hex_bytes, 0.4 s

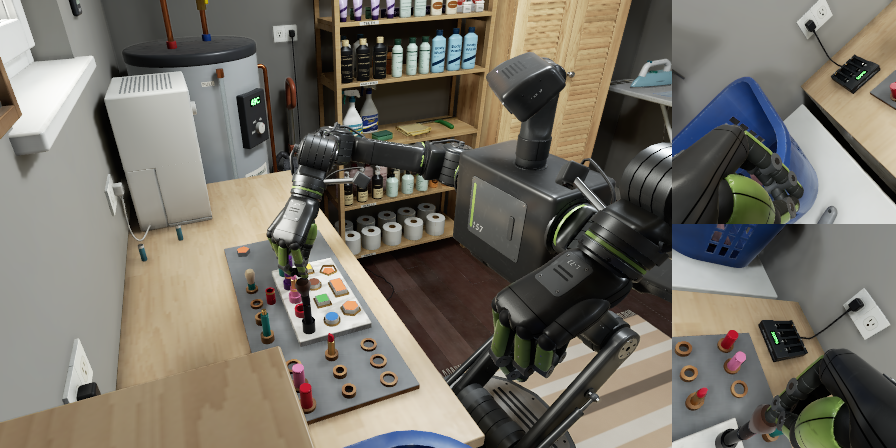R -81 499 704, 0 100 0, -48 0 -88, 0, tips 14 52 121, 23 49 125, 3 48 122, -10 41 56, -22 41 51. L 182 370 344, 0 100 -1, 97 0 23, 0, tips 15 -41 123, 24 -49 125, 6 -50 125, -10 -41 61, -22 -40 55. Camera 674, -2 49 87, 100 3 0

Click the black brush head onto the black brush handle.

7F58037F5800800800FFF7DC77185682384E83480884A83B7FA81F7DC7F88167E47FF801800800800800FFF800800800800800800800800800800800800800800800
